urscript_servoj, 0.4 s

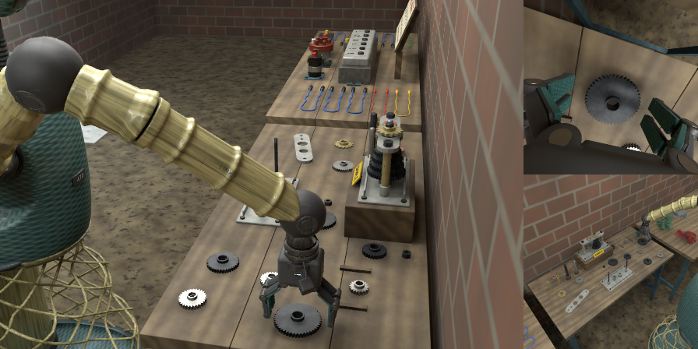R joints 131 24 19 90 -39 -52 -68, 823 -291 28, -1 1 -100, -100 0 1, 111. Torso joints 499. Base. Camera 971 -1181 784, -21 87 -44, 97 23 -3
servoj([2.2905, 0.4202, 0.3360, 1.5738, -0.6797, -0.9051, -1.1844])
rq_move(2)
set_torso([0.499])
set_base([0.000, 0.000, 0.0000])

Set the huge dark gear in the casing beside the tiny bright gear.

servoj([2.2943, 0.4150, 0.3352, 1.5839, -0.6797, -0.8987, -1.1760])
set_base([0.000, 0.000, 0.0001])
